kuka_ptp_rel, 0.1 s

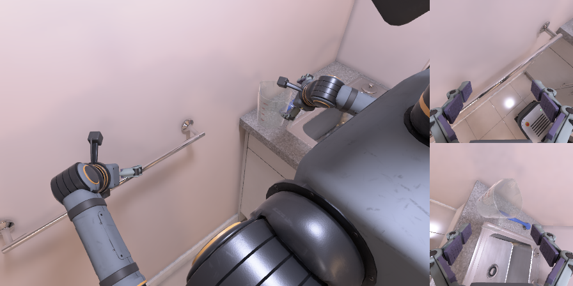R joints -22 41 130 0 -72 0, 459 -371 193, 63 -35 -69, 25 -76 60, 106. L joints 6 19 106 44 -75 151, 560 193 191, 52 -44 -73, -60 -80 5, 106. Torso joints 931. Camera 33 291 826, 52 -42 -75, -63 -77 -1

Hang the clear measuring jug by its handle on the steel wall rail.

R: PTP_REL {A1 1.63, A2 1.73, A3 -1.09, A4 3.71, A5 -1.87, A6 2.90}
